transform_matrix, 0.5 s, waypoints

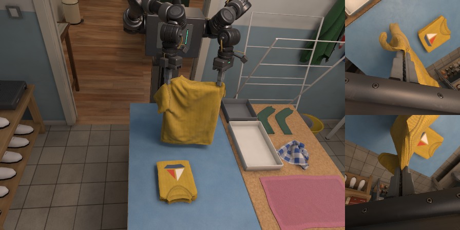R 651 -99 1262, 21 0 -98, 69 70 15, 2. L 652 148 1259, 21 0 -98, 69 -71 14, 2. Base. Camera 1522 -244 1889, -71 16 -68, 11 99 11
right matrix: -0.688 0.693 0.213 0.651 0.710 0.705 -0.001 -0.099 -0.151 0.151 -0.977 1.262; gripper: 0.002
left matrix: 0.695 0.689 0.206 0.652 0.704 -0.710 0.004 0.148 0.148 0.142 -0.979 1.259; gripper: 0.002
base: 0.000 0.000 0.000

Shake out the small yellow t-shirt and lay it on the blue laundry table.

right matrix: -0.634 0.639 0.436 0.727 0.709 0.705 -0.002 -0.099 -0.308 0.308 -0.900 1.248; gripper: 0.003
left matrix: 0.641 0.638 0.426 0.727 0.705 -0.709 0.002 0.148 0.304 0.299 -0.905 1.246; gripper: 0.001
base: 0.000 0.000 -0.001
